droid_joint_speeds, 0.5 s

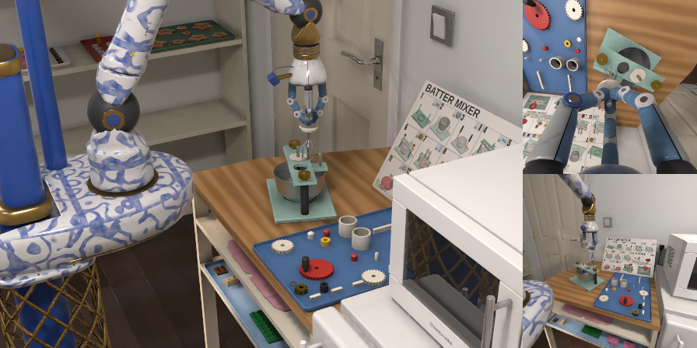R joints 15 18 6 103 -4 59 -74, 488 -82 1047, 0 -2 -100, 40 92 -2, 2, tips 0 -8 146, 7 3 145, -9 6 146. Torso joints 564. Base. Camera -266 -1564 1753, 35 82 -45, 91 -41 -4

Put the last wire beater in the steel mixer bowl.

[-0.09, 0.00, 0.05, 0.12, -0.02, -0.11, 0.07, 1.00, 0.000, 0.000, 0.000, 0.001, 0.003, 0.001, 0.000, 0.000, 0.000, 0.000, 0.000, 0.000, 0.000]
